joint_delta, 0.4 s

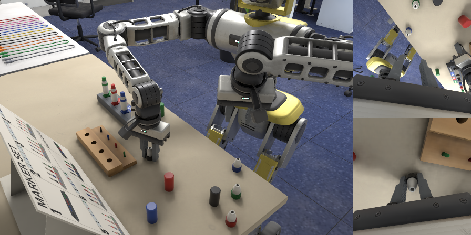R joints 88 31 -101 102 -95 78 -122, 420 -98 14, 0 0 -100, 25 -97 0, 25. L joints 115 45 -100 110 -49 88 99, 334 122 210, -31 -22 -92, 58 -82 0, 35. Torso joints 343. Base. Camera 854 387 601, -62 -54 -57, -66 75 1

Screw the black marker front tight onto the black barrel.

R541512530518543542499491 B500500500
